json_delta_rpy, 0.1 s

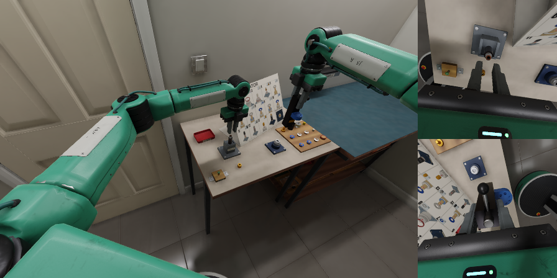R 755 -154 307, 0 0 -100, -87 -49 0, 32. L 711 74 154, -1 0 -100, 63 -77 -1, 18. Base. Camera 138 22 626, 70 20 -68, 27 -96 0

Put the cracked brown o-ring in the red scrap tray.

{"right": {"grip": 0.19}, "left": {"position": {"x": 0.4, "y": 0.7, "z": -6.8}}}
